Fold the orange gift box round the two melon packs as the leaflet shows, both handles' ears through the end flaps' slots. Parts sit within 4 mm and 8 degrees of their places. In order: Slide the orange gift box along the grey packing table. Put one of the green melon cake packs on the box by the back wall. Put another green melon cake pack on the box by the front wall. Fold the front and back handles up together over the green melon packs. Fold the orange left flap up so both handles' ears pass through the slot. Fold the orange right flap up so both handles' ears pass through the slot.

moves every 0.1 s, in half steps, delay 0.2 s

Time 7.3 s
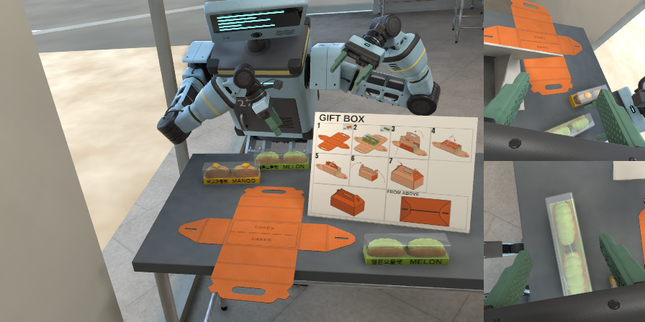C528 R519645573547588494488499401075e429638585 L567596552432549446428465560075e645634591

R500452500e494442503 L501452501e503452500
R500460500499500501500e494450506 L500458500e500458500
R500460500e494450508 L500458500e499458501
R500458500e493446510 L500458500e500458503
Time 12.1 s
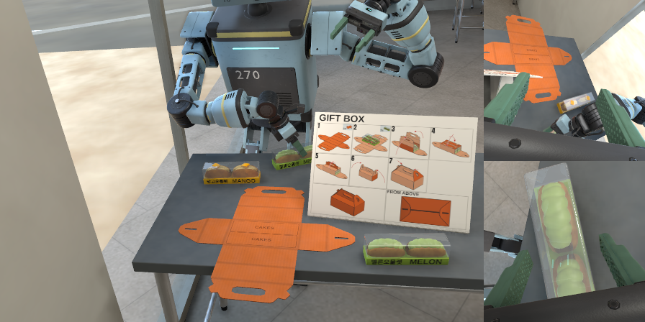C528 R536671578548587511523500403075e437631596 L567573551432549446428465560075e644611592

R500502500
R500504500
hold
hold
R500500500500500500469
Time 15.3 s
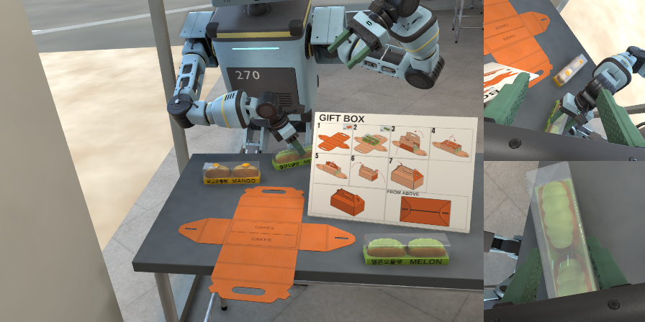C528 R536672578548587511523500403050e437632596 L559582537422561489461465585075e637607579

L491520476501522499500e489486483
L492520474501522499500e489484483
L492520474501522499500e489482483
L493522473501522499500e489482483
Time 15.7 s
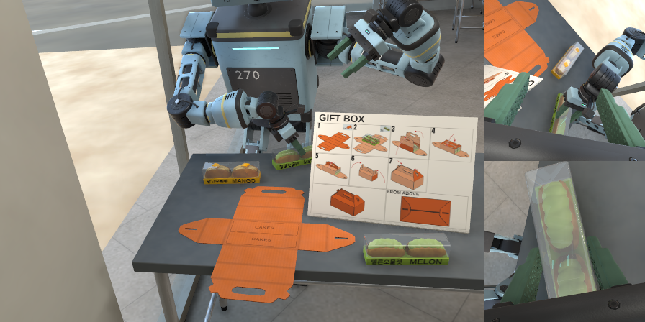C528 R536672578548587511523500403050e437631596 L557586532422563504475464590075e635603575

L496522473500520500500e490478484
L499522473500518500500e492478486
L502520473500516500500e492476486
L503520472499514501500e493478490
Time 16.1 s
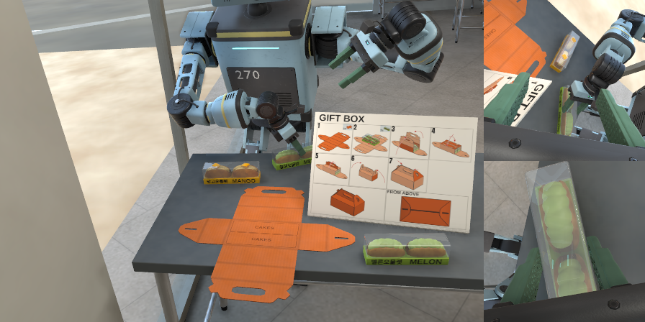C528 R536672578548587511523500403050e437632596 L556591526424563517490464593075e632599571

L508520470499514501500e490474487
L512520472497514500500e490472487
L515520472496512501500e494478494
L519516473496508501500e496478496
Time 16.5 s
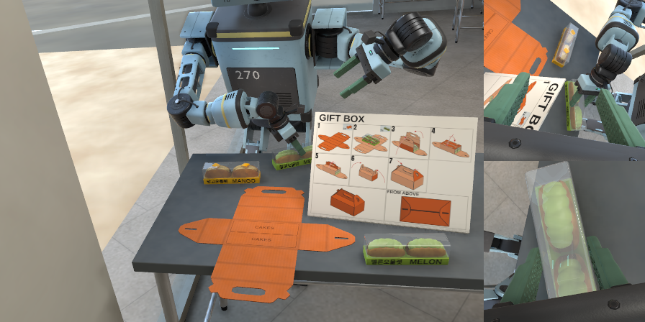C528 R536672578548587511523500403050e437632596 L558595520426563525501464593075e630593568

L523516472496508501500e494476494
L526514472496506501500e496474496
L527512474496504501500e497474497
L532510475493504501500e497476497
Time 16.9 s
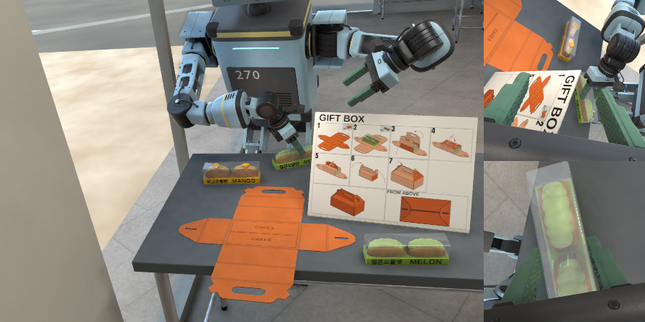C528 R536672578548587511523500403050e437632596 L563598514427562528508467594075e629588567

L534510475493504501500e497480500
L536506477493502501500e499478501
L537506478492502500500e499478501
L537502481492500500500e500478500
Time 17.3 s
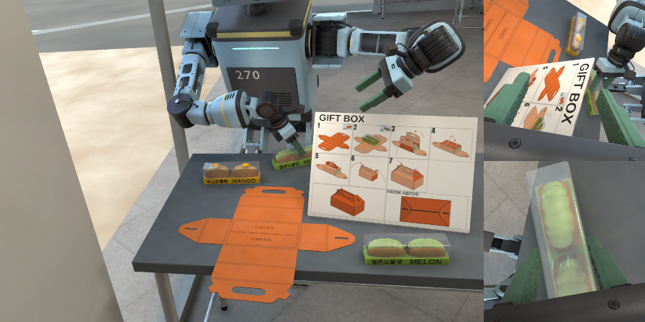C528 R536672578548587511523500403050e437632596 L570600508427563526511472595075e629583566

L537502481492500500500e500480503
L538500482492500500500e499482501
L537496484492500500500e499482501
L534498486492498500500e503484503
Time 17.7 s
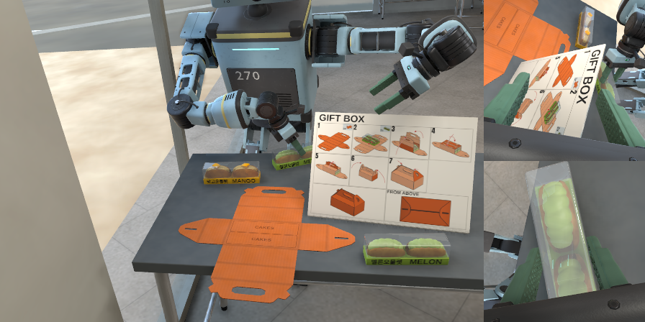C528 R536672578548587511523500403050e437632596 L579601504427564523511479597075e628579567

L534500489492498500500e506486506
L533496491492500500500e503488503
L530496491493500498500e500488503
Re499496501 L526498492493498498500e500488503
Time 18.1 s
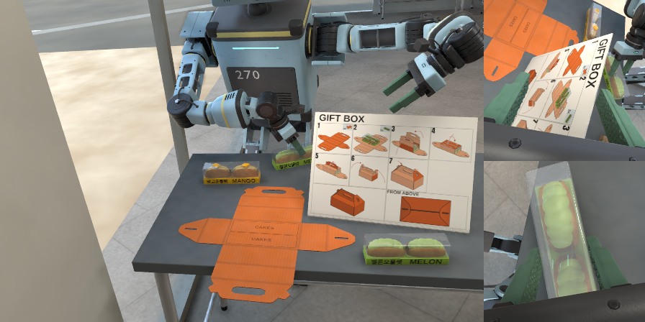C528 R536672578548587511523500403050e437631596 L586600502426565518511485598075e629576568

Re499498499 L523496495e501490504
L521498496496498499500e501494504
L516496496e499492501
L511496497497500500500
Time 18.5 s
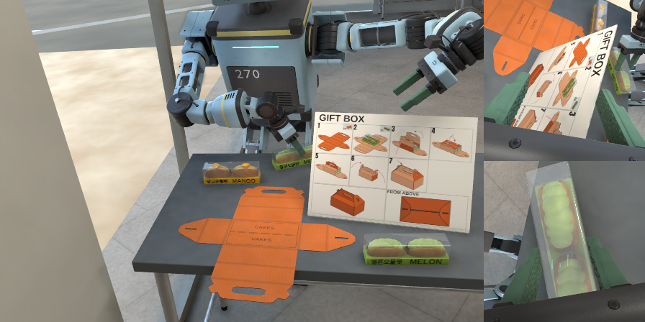C528 R536672578548587511523500403050e437631596 L591599500427566514509489599075e629574568

L507496499
hold
hold
hold
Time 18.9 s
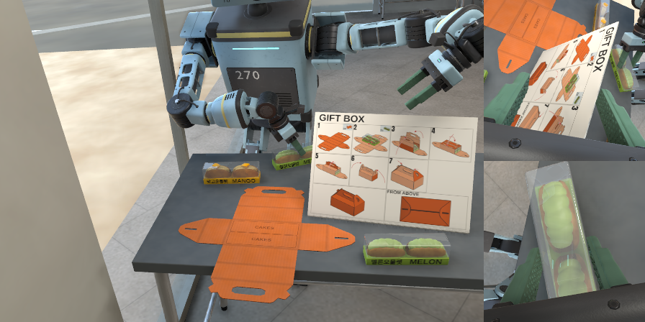C528 R536672578548587511523500403050e437631596 L593599500427567513509490599075e629573569

R500462500 L510526485496494490500
R500426500 L520554469495490480500
R500412500 L523562464495488477500
R496416499 L522562462493486479500
R483426491500502500500 L523560464493486479500
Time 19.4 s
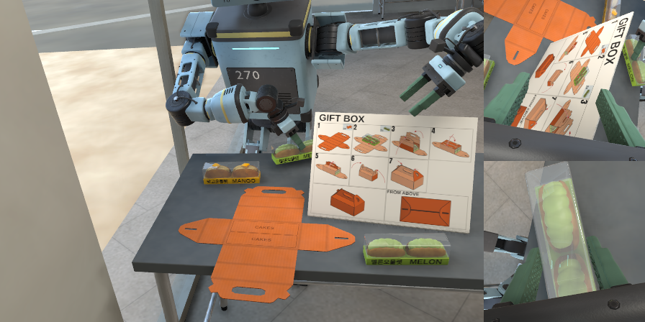C528 R536661578548587511523500403050e437625593 L596606495433573508504492600075e627574567

R468444484500504500500 L523556466493488479500
R447470471500508500500 L513534479496494487500
R436490465501510499500
R455498477
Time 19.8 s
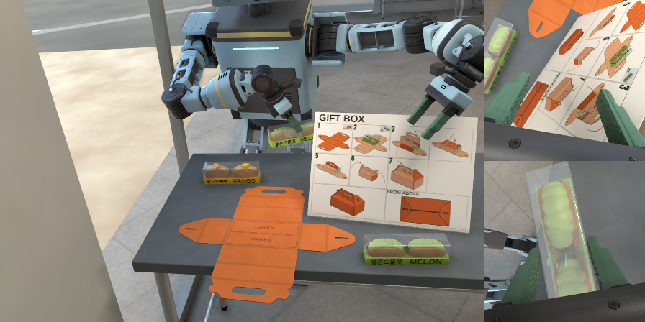C528 R531647575548587510521500402050e432619591 L601619488444583499494497600075e626576565

hold
hold
L503500500
B501501499
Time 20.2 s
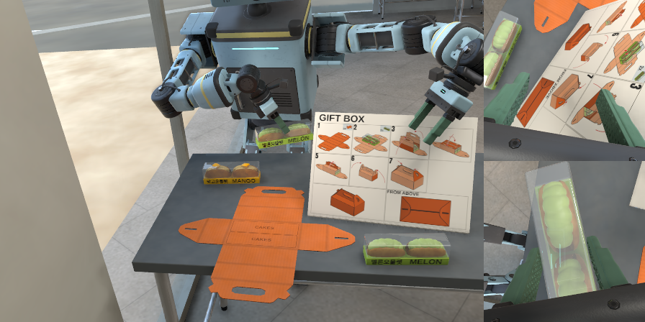C528 R523646571549587509517500401050e427619593 L601619488445583499493497600075e626576565

B507504493
B520510483
L500504494501500499500 B533517472
B543522463
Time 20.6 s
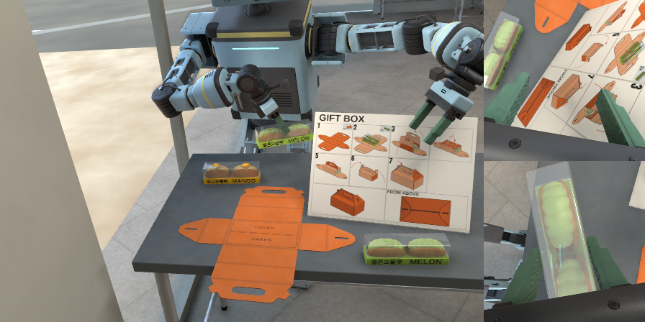C528 R523646570549587507516500401050e426619591 L599618485445583499495498600075e624576559

B549525458
B549525458
B545523461
B536518468
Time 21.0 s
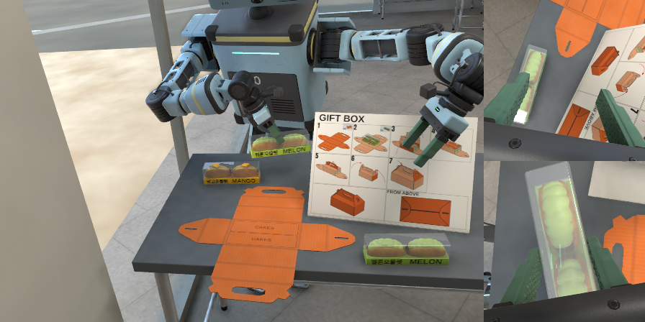C528 R515646547550587502504500400050e421619579 L581619454445584506506497600075e614576523

B524512479
R500498506499500501500 B510505491
hold
hold
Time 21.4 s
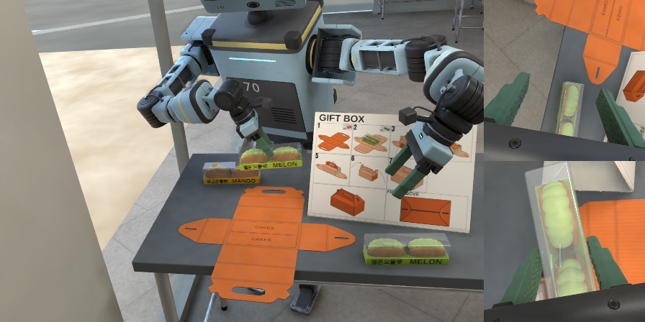C528 R508647531550587498496501400050e418619573 L565620433446584511515496599075e606576504

hold
hold
hold
L500500500
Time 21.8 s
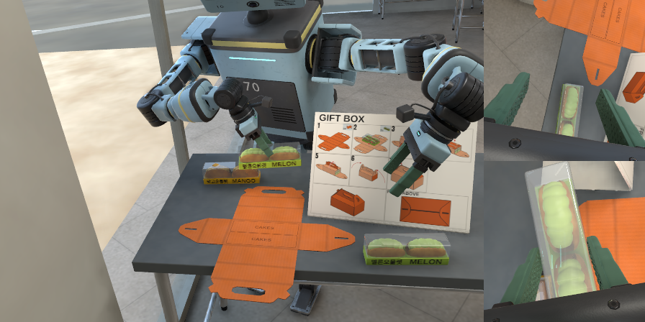C528 R508646533549587498496500400050e418619574 L566619435446584511515497599075e607576505

hold
hold
hold
L529514525499496496500
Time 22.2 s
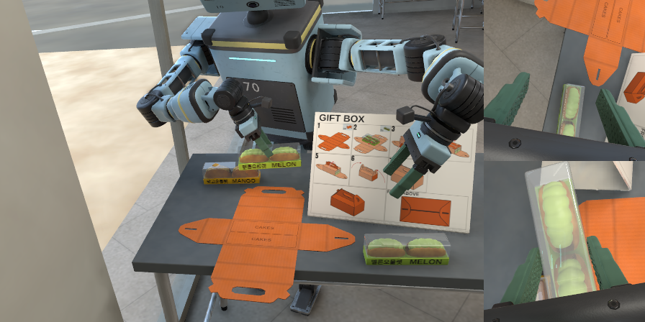C528 R508646532549587498496500400050e418619574 L566619434446584511515497599075e606576505

L560528551494494491500
L575534564493494490500
L567530561496494490500
L536518535
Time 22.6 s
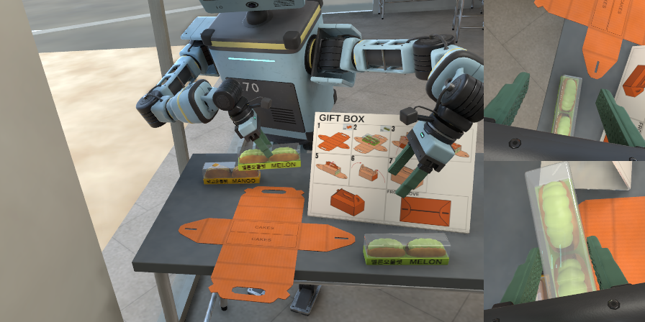C528 R508646532549587498496500400050e418619574 L574623441450586507512499599075e622579515

L510506510
L500502500
L500502500500500500500
L501500501
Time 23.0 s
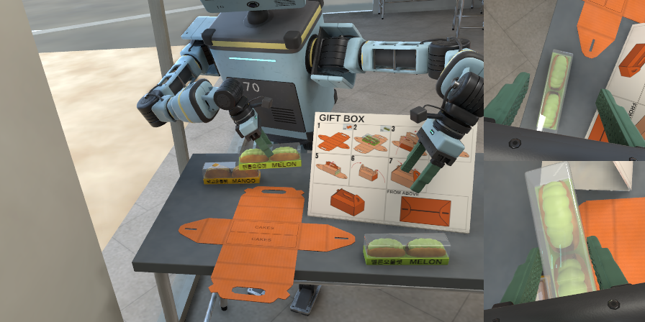C528 R508646532549587498496500400050e418619574 L581626447452588504509500600075e627582519

hold
hold
hold
L501548499500500497500
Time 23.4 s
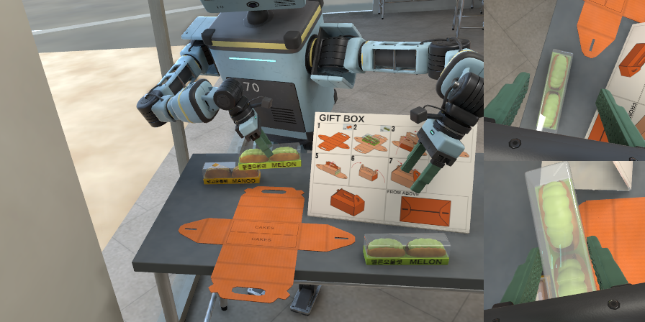C528 R508646532549587498496500400050e418619574 L581626448452588504509500600075e627582520

L504596499500500494500
L506616497500500492500
L503612497499500493500
L503610500499500496500
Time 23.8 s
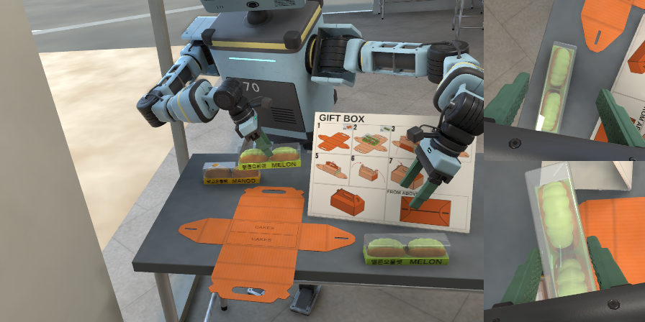C528 R508646532549587498496500400050e418619574 L582643447456590505509499600075e626585518

L503606500
L503594500499500499500
L501572499
L501538499
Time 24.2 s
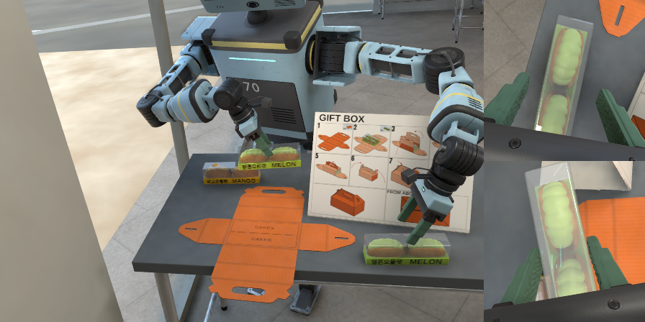C528 R508646532549587498496500400050e418619573 L582666447458591504509500600075e623590515

L500512500
hold
hold
L500498500500500500469
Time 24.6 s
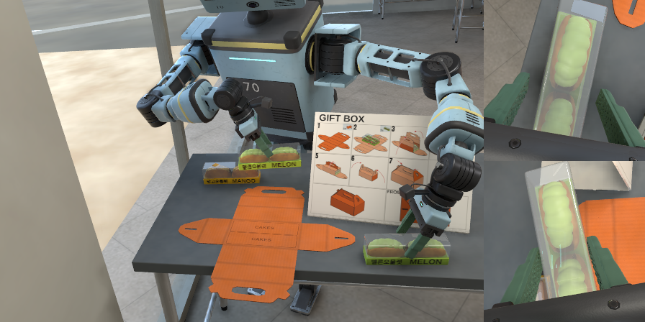C528 R508646532549587498496500400050e418619573 L582672447458591504509500600075e621591514

hold
hold
hold
hold
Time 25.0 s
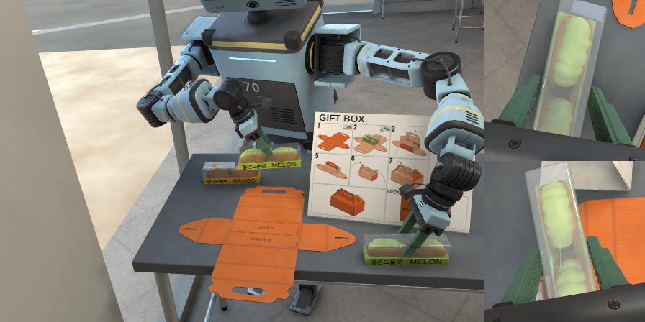C528 R508646532549587498496500400050e418619574 L582671447458591504510500600050e621591514

hold
L500500500500500500494
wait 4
R465498489500504500500 L500456500
R434496480500508500500 L497412500
R448496486500508500500 L489396500
L475406500
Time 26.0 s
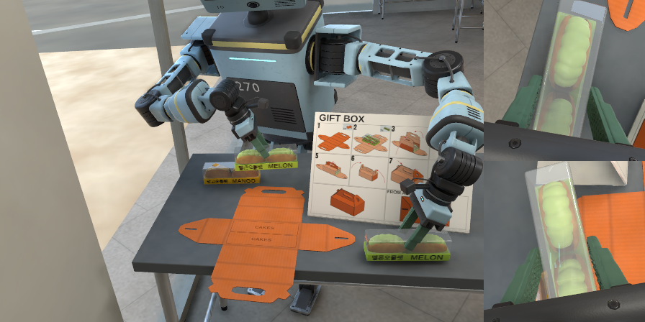C528 R501646530549587496493500400050e414619576 L582662447458591504509500600050e624589516

R500500500 L445434498501502499500
L417464497501504499500
L400484500500504500500
L395496504499504501500
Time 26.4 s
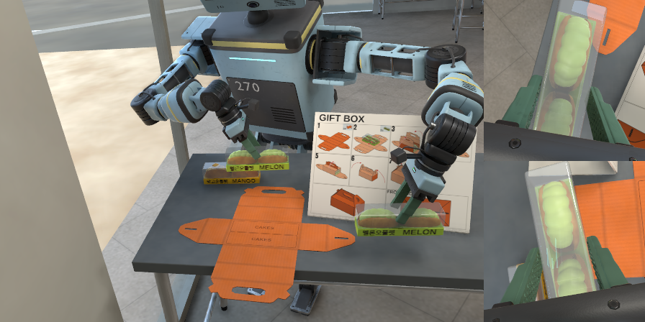C528 R499646530549587495491500400050e412618577 L571647447459591505511500599050e622586514

L397500511e461484471
L401502515501504501500
L401500521
L401502527500504500500
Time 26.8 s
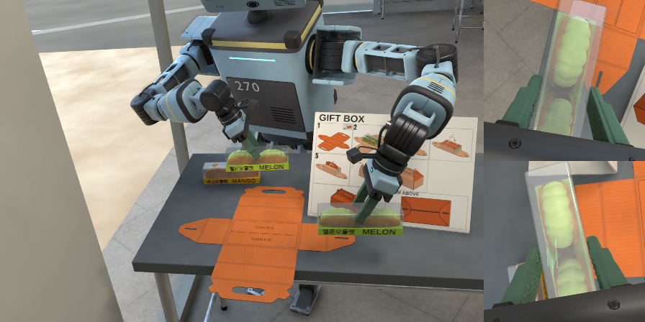C528 R498646530549587495491500400050e412618577 L548646448459591506514500599050e613583508

L402500531
L405500537500504500500
L407500542e455484479
L409498547499504501500
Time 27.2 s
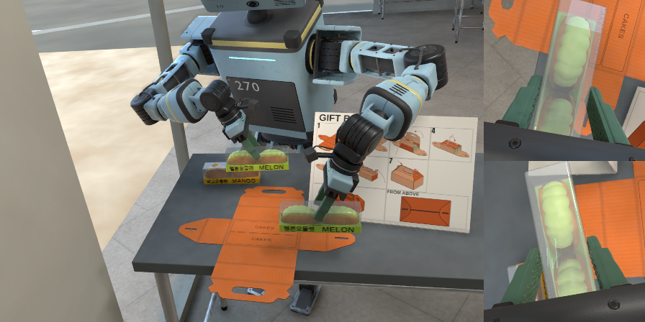C528 R498646530549587495491500400050e412618577 L526647455459591507516500599050e604582503

L410498551499504501500
L413498554501504501500
L416502557501504501500
L421500554e448486486
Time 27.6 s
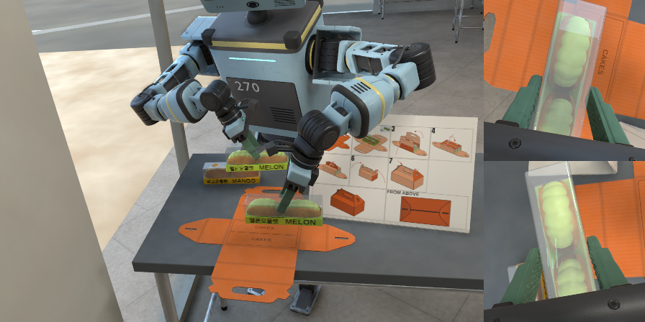C528 R498646530549587495491500400050e412618577 L506647466459591508519500598050e594579499

L453500535500502500500e465486492
L484498512
hold
hold
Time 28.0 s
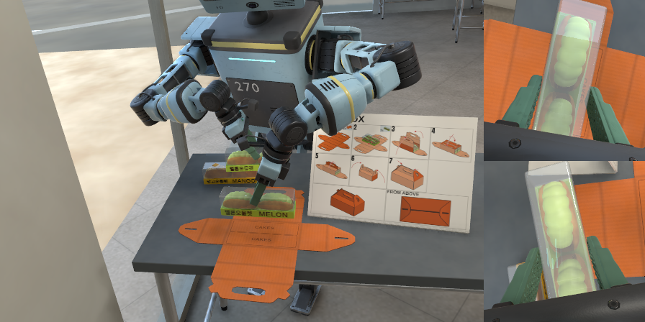C528 R498646530549587495491500400050e412619577 L495647474459591509521500598050e586577497

hold
hold
hold
R499500501
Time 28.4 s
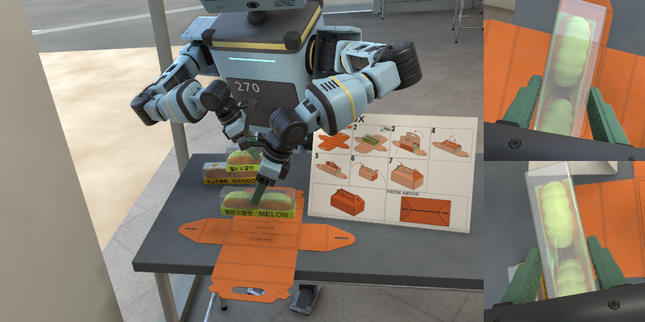C528 R498646530549587495491500400050e412619577 L495647474459591509521500598050e586577497

hold
hold
hold
L501542501
L501584501
